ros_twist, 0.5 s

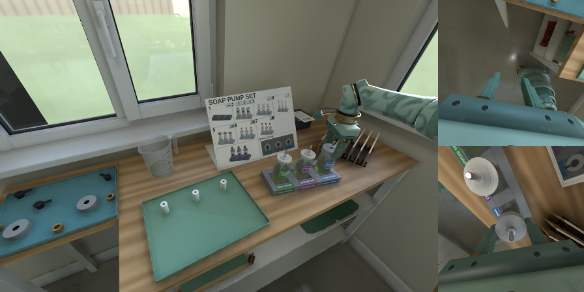R 479 -631 138, -1 0 -100, 90 -43 0, 58. L 401 403 227, 0 1 -100, -1 -100 -1, 46. Base. Head -24 37. Camera 168 -36 553, 73 -33 -60, -41 -91 0

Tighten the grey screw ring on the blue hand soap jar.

right_twist: {linear: {x: 0.001, y: -0.001, z: -0.001}, angular: {x: -0.01, y: 0.01, z: -1.93}}
right_gripper: {position: 0.048}
left_twist: {linear: {x: 0.000, y: 0.000, z: 0.000}, angular: {x: 0.00, y: 0.00, z: 0.00}}
left_gripper: {position: 0.046}
cmd_vel: {linear: {x: 0.000, y: 0.000}, angular: {z: 0.000}}
head: {pan: 0.00, tilt: 0.00}
